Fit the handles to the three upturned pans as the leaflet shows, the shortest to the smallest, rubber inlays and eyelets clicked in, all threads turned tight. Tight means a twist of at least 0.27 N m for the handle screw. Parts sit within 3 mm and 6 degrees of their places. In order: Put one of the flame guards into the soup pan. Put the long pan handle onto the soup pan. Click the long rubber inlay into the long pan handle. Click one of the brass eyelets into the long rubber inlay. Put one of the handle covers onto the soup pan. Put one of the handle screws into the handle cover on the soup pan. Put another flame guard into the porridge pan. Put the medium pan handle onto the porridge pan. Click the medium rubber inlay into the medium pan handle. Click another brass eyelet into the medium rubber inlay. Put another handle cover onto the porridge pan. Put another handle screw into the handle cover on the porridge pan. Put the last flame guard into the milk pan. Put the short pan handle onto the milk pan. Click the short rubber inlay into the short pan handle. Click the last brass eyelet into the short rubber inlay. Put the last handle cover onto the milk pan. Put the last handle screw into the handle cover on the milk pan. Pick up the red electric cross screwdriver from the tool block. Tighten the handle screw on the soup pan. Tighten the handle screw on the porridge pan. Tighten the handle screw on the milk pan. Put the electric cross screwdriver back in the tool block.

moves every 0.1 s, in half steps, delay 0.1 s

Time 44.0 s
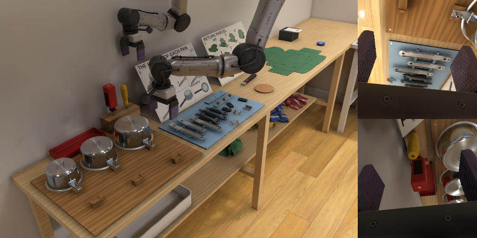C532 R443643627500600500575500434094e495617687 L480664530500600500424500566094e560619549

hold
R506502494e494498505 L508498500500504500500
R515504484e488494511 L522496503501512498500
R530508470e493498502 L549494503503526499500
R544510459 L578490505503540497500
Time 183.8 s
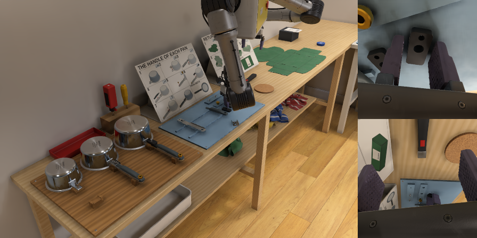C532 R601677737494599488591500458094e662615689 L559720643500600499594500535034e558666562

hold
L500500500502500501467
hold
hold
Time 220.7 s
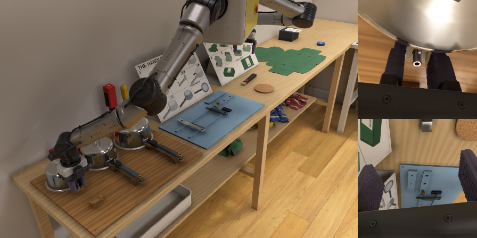C532 R587677721494599488591500458094e648615672 L400715490501600500566500576029e471632502

hold
hold
L500496500
L500482500
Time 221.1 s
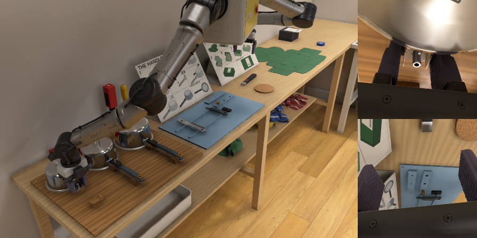C532 R587677721494599488591500458094e648615672 L400715490501600500566500576037e471632502

L502466501500500500505
L509452505
L521450515
L546460535
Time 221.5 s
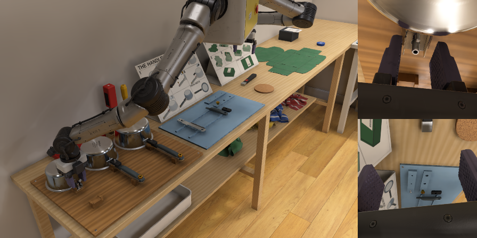C532 R586677721494599488591500458094e648615672 L401707491500600499566500576042e477627494

L568472557
L586486568
L589494572
L589498572
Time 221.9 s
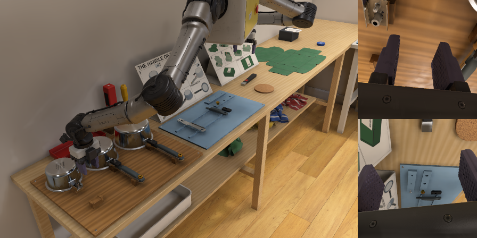C532 R587677721494599488591500458094e648615672 L416702502500600499566500576042e488621483

L586500573
L584500574
L583500576
L583502576
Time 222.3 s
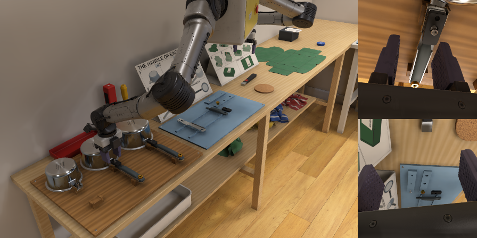C532 R587677721494599488591500458094e648615672 L431702516500600499566500576042e494618480

L583502578
L579500581
L577500583
L574502584
